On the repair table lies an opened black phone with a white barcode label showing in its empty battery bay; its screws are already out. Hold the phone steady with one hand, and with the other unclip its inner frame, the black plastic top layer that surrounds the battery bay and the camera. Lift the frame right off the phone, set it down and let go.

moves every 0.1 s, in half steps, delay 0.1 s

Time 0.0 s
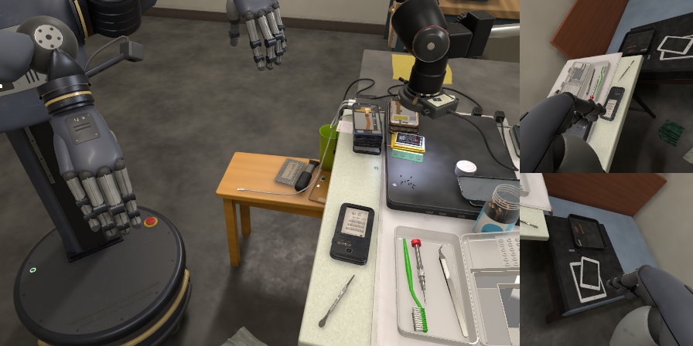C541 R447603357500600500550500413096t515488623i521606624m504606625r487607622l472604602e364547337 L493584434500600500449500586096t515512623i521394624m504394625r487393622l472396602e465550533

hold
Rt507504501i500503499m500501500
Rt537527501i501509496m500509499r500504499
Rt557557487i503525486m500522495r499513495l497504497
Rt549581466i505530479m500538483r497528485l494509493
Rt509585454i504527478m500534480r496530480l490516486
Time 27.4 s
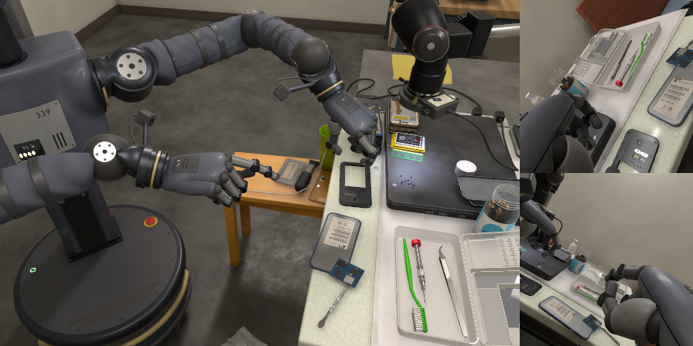C541 R490619373558581508581444485000t533578594i529610621m505540564r490538559l478537554e370600337 L543632409513599491436515575031t516485607i516422608m507456574r490460566l478461560e494603506

R471500492 L496504457505534503500
R472500490 L495504456505534503500
R472500490 L493504456505536503500
R472500491 L493504456504536501500
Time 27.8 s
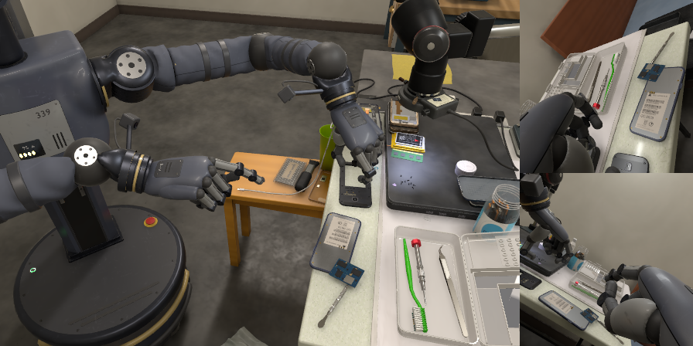C541 R483619371558581508581444485000t533578594i529610621m505540564r490538559l478537554e365600334 L542633399508599492458511590031t516485607i516422608m507456574r490460566l478461560e500614496

R472500491 L495504456504536501500
R472500490 L495504456505534503500
R472500490 L493504456505534503500
R472500491 L493504461504536501500
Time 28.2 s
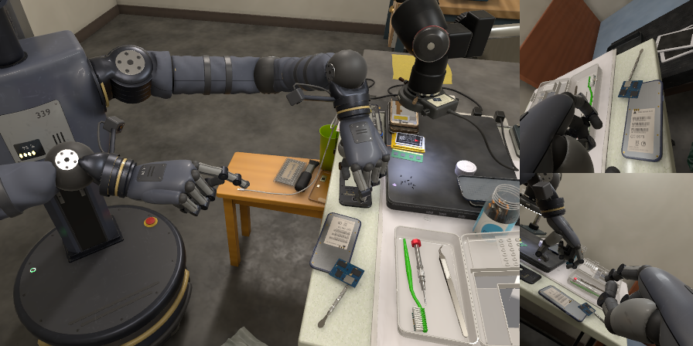C541 R477620369558581508581444485000t533578594i529610621m505540564r490538559l478537554e359601331 L541634390504600494484507598031t516485607i516422608m507456574r490460566l478461560e504622481

R472500491 L496504464502536501500
R472500491 L497504468503534503500
R472500491 L495504468505534503500
R472500491 L494508458504536501500
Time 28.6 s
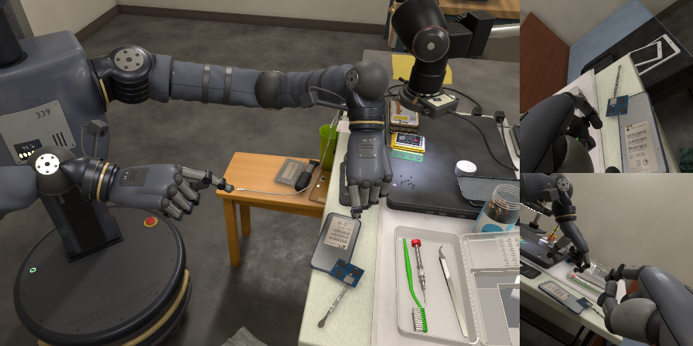C541 R471620367558581508581444485000t533578594i529610621m505540564r490538559l478537554e353601329 L540635382501600496511504599031t516485607i516422608m507456574r490460566l478461560e505625466

R472500490 L493510448504536501500
R472500490 L491516434502534499500
R472500491 L488522424501534498500
R473500493 L488524431501532498500
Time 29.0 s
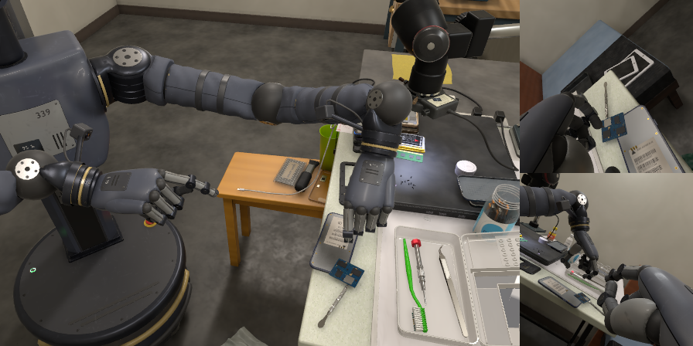C541 R466620365558581508581444485000t533578594i529610621m505540564r490538559l478537554e347601327 L538638371499600498534502594031t516485607i516422608m507456574r490460566l478461560e504622448

R477500492 L491520442502528499500
R482500495 L496516457502522499500
R488500495 L496512472501516498500
L498506486499508498500
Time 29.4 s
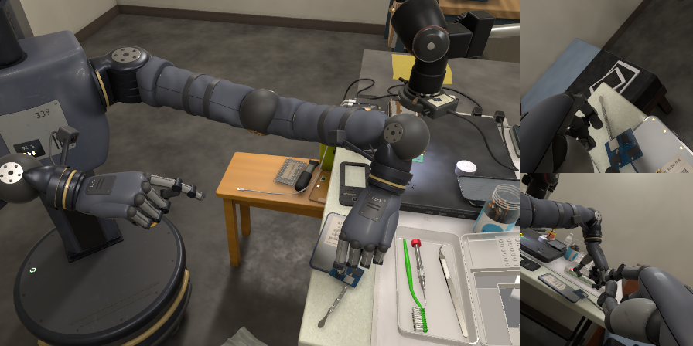C541 R461620363558581508581444485000t533578594i529610621m505540564r490538559l478537554e341601326 L536643358500600500555500584031t516485607i516422608m507456574r490460566l478461560e499615429

R498498501
hold
hold
R500500500 L500512500
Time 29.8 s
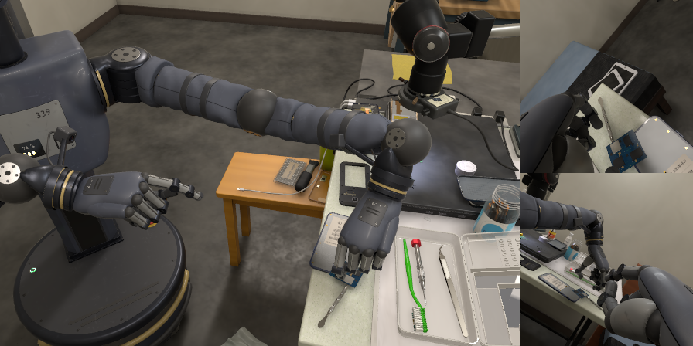C541 R460620363557581508582444485000t533578594i529610621m505540564r490538559l478537554e341601326 L536643357500600500557500582031t516485607i516422608m507456574r490460566l478461560e498613426

L500526500
L500534500
L500534500
L500528500
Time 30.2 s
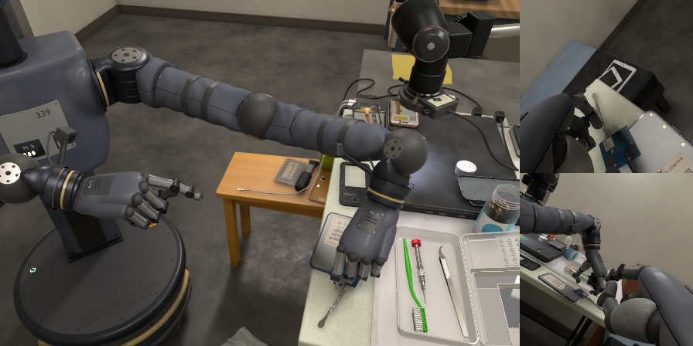C541 R460620363557581508582444485000t533578594i529610621m505540564r490538559l478537554e341601326 L536649356500600500556500583031t516485607i516422608m507456574r490460566l478461560e498616427

L500520500
L500514500
L500510500
hold
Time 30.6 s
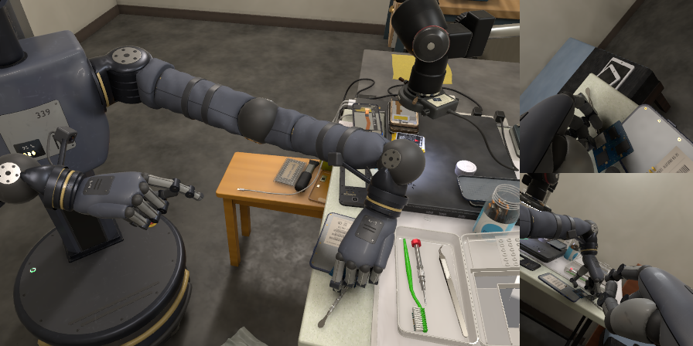C541 R460620363557581508582444485000t533578594i529610621m505540564r490538559l478537554e341601326 L536653356500600500556500583031t516485607i516422608m507456574r490460566l478461560e498619427

hold
hold
L498500499t501495499i501505500
hold
Li501505500
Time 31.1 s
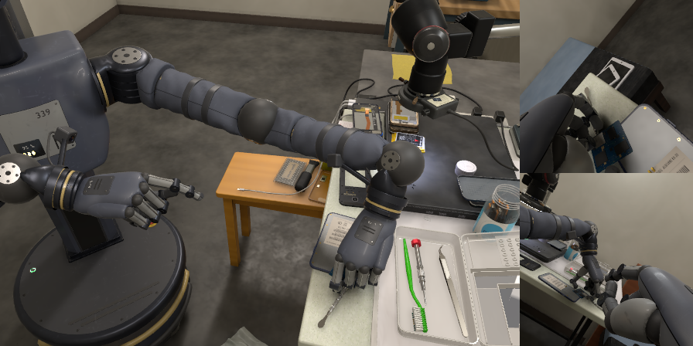C541 R460620363557581508582444485000t533578594i529610621m505540564r490538559l478537554e341601326 L536654356500600500556500583027t516482607i517424608m507456574r490460566l478461560e498620428

Lt500496500i500505500
Lt500501500i500501499
Lt500499500i500502499m500500499l501500499
Lt500498499i500503498m500500497r500500497l501500497
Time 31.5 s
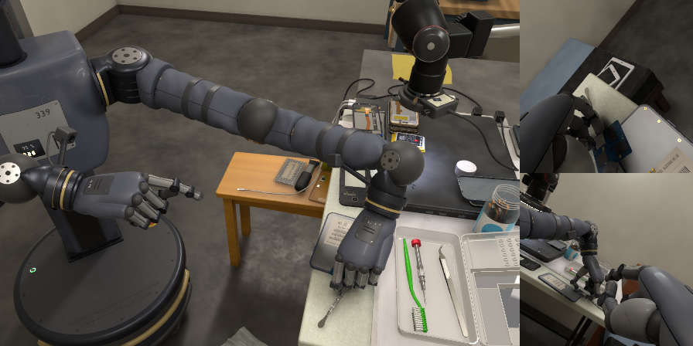C541 R460620363557581508581444485000t533578594i529610621m505540564r490538559l478537554e341601326 L536654356500600500556500583024t516480606i517427607m507456574r490460566l478461560e498620428

L500496500i500503499
L498492501500498500500t500496499i500504499m500500497r500500497l500500497
L498488501m500500497r500500497l500500498
L500486500500494500500m500500497l500499498
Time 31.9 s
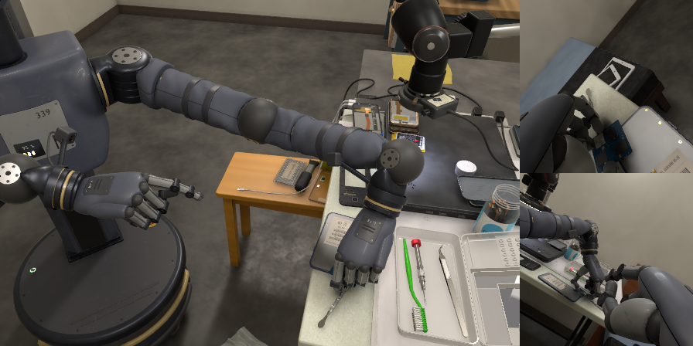C541 R460620363557581508582444485000t533578594i529610621m505540564r490538559l478537554e341601326 L536653356500600500556500583023t516479606i517428607m507456570r490460562l479461556e498620428

L498488501500488500500m500500497r500499498
L497494503500482500500
L500498506500474500500
L498498507501468502500
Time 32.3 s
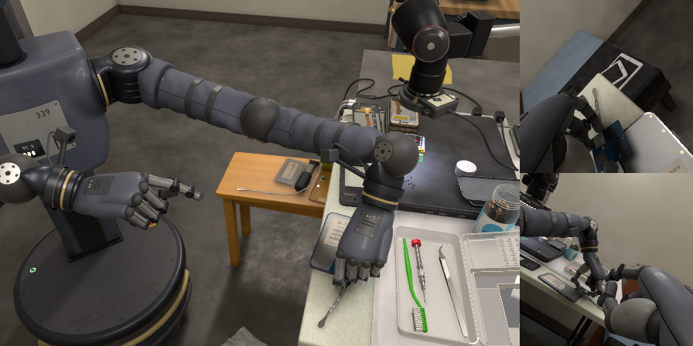C541 R460620363557581508582444485000t533578594i529610621m505540564r490538559l478537554e341601326 L536651357500600500547500589023t516479606i517428607m507456567r490459560l478460555e499622431

L496498507501464502500
L494496508500464500500e512520549
L494496508498464501500e512514549
L494498508498464501500
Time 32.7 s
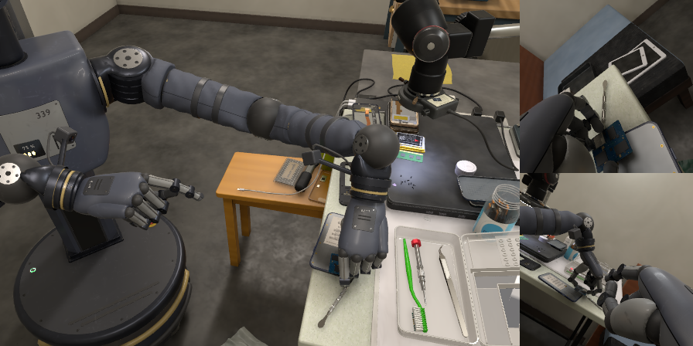C541 R460620363557581508582444485000t533578594i529610621m505540564r490538559l478537554e341601326 L535650358500600500521500598023t516479606i517428607m507456567r490459560l478460555e502628441

L496498507500464500500
L495498506500464500500
L495500506500464500500
L496498507501464502500
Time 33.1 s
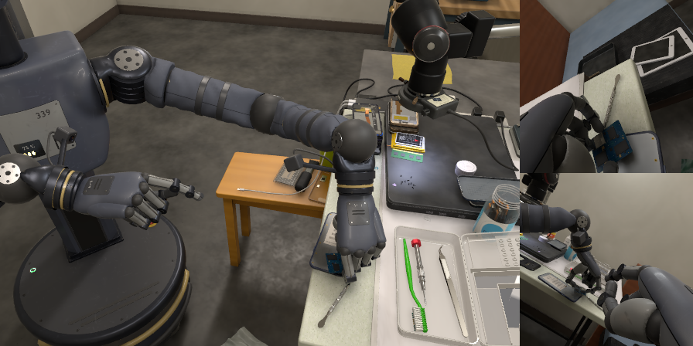C541 R460620363557581508582444485000t533578594i529610621m505540564r490538559l478537554e341601326 L534650359500600500497500600023t516479606i517428607m507456567r490459560l478460555e503630450

L496498507501464502500
L496498507500464500500
L495500506500464500500
L496500507500464500500
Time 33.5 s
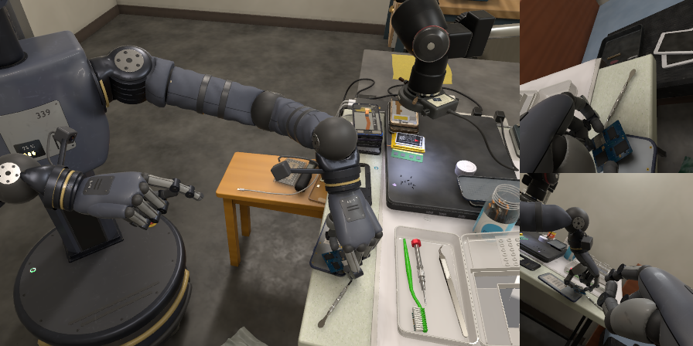C541 R460620363557581508582444485000t533578594i529610621m505540564r490538559l478537554e341601326 L533650361500600500467500594023t516479606i517428607m507456567r490459560l478460555e504631454

L496500507500464500500
L496500507500464500500
L495500506502464499500
L495500506502466499500
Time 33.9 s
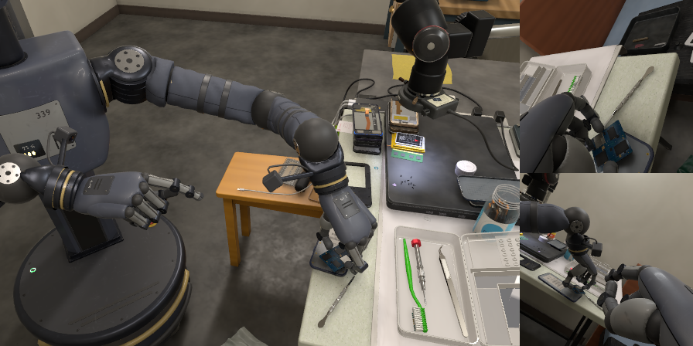C541 R460620363557581508582444485000t533578594i529610621m505540564r490538559l478537554e341601326 L532650363500600499442501582023t516479606i517428607m507456567r490459560l478460555e504632456

L493500506500466500500
L494500508500464500500
L496500507500464500500
L495500506500464500500
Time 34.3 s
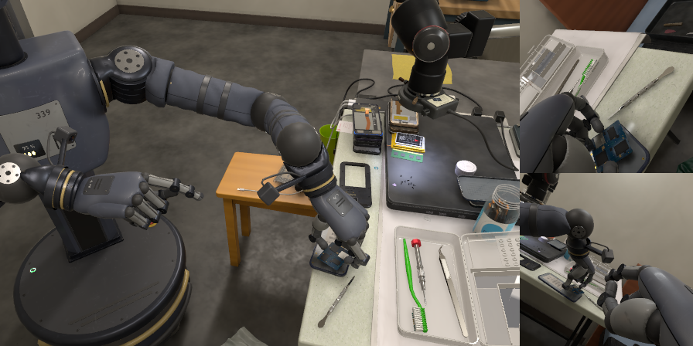C541 R460620363557581508582444485000t533578594i529610621m505540564r490538559l478537554e341601326 L531650364500600499422500563023t516479606i517428607m507456567r490459560l478460555e503632455

L495502506502468499500
L495502506502472499500
L497500505500478500500e499496490
L499500502500484500500
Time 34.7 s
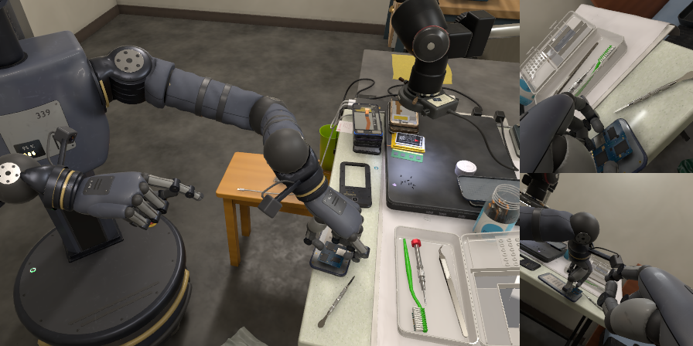C541 R460620363557581508582444485000t533578594i529610621m505540564r490538559l478537554e341601326 L530650366500600500410500543023t516479606i517428607m507456567r490459560l478460555e503633451

hold
L498500501501498502500
hold
L500500500500500500500
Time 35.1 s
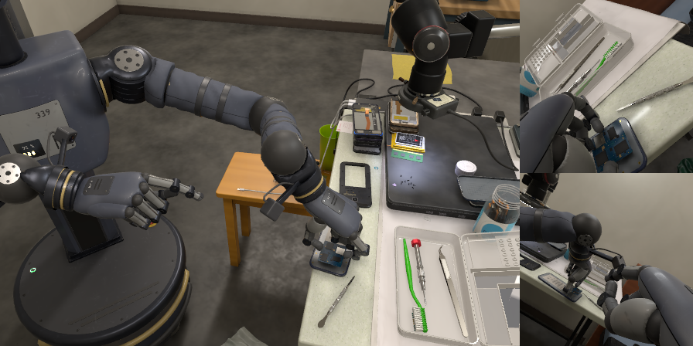C541 R460620363557581508582444485000t533578594i529610621m505540564r490538559l478537554e341601326 L530650366500600500408500538023t516479606i517428607m507456567r490459560l478460555e503632450

hold
L498508501
L498512501
L499512502
L499510502
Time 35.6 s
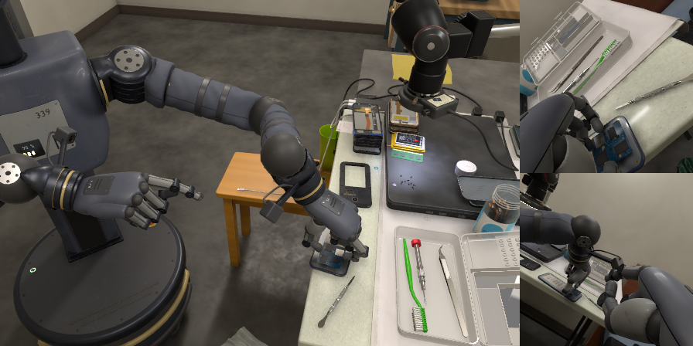C541 R460620363557581508582444485000t533578594i529610621m505540564r490538559l478537554e341601326 L530652366500600500408500538023t516479606i517428607m507456567r490459560l478460555e502633451

L500508500
hold
L500502500
hold
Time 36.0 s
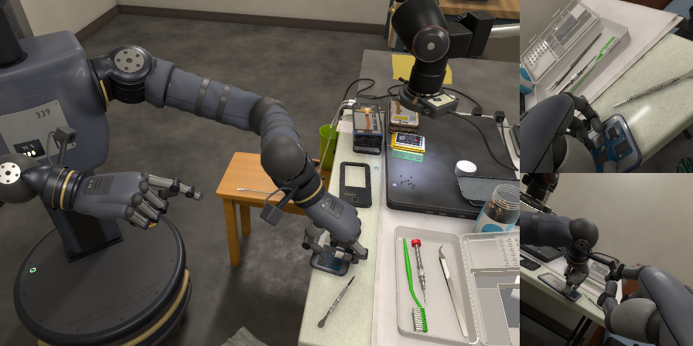C541 R460620363557581508581444485000t533578594i529610621m505540564r490538559l478537554e341601326 L530653366500600500408500538023t516479606i517428607m507456567r490459560l478460555e502634451

hold
L500500500i501504500r500499499l500500499
L501498502
L501500502
Lt500497499i500503500
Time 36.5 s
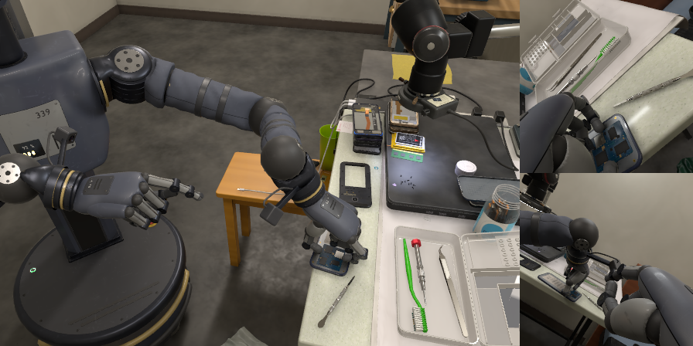C541 R460620363557581508581444485000t533578594i529610621m505540564r490538559l478537554e341601326 L530653366500600500408500538022t516479606i517428608m507456567r490459559l478460554e502634451

Lt500499500i500501500
L500502500t500501500i500499500
Lt500503500i500498500
Lt498504500i499496500
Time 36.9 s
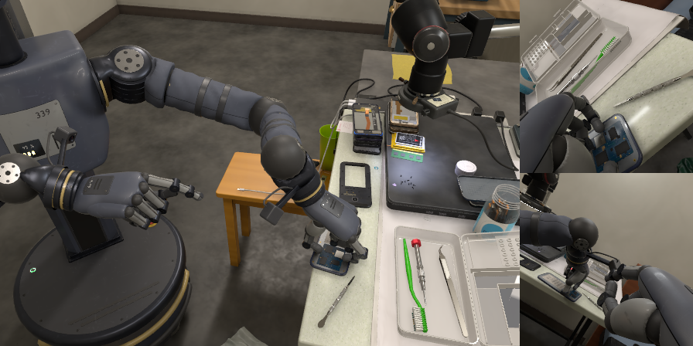C541 R460620363557581508581444485000t533578594i529610621m505540564r490538559l478537554e341601326 L530653366500600500408500538023t516479606i517427608m507456567r490458559l478460554e502634452

Lt499505501i499495500
Li499495500
Li500496500
Lt501501500
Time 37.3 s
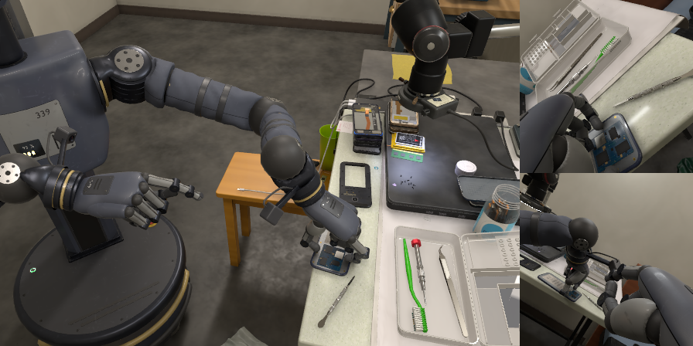C541 R460620363557581508581444485000t533578594i529610621m505540564r490538559l478537554e341601326 L530653366500600500408500538030t515484607i516423607m507456567r490458559l478460554e502634452

L498500501i500500501
L498496501t501501500i500501500
L500488500
L500482500t500497500i500504500m500500507r500501507l501501506
